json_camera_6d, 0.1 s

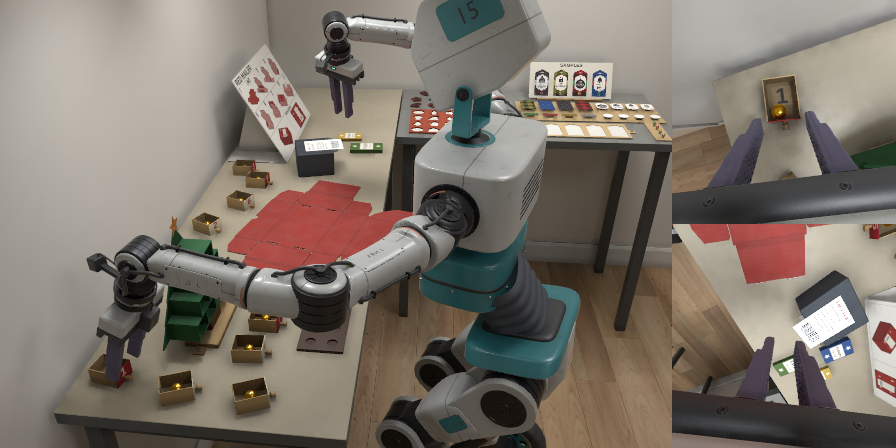R 21 -318 1796, 9 69 72, -79 -39 47, 26. L -390 253 1176, -29 76 58, 32 -49 81, 56. Base. Camera 1649, -3 -86 -50
{"right": {"position": [0.021, -0.318, 1.796], "rotation": [-0.607, 0.613, -0.506, -0.789, -0.391, 0.473], "gripper": 0.026}, "left": {"position": [-0.390, 0.253, 1.176], "rotation": [-0.902, -0.420, 0.098, 0.318, -0.493, 0.810], "gripper": 0.056}, "base": [0.000, 0.000, 0.000]}

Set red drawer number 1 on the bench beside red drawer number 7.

{"right": {"position": [0.021, -0.318, 1.796], "rotation": [-0.607, 0.613, -0.507, -0.790, -0.391, 0.473], "gripper": 0.026}, "left": {"position": [-0.399, 0.246, 1.175], "rotation": [-0.918, -0.372, 0.133, 0.318, -0.494, 0.809], "gripper": 0.056}, "base": [0.000, 0.000, 0.000]}
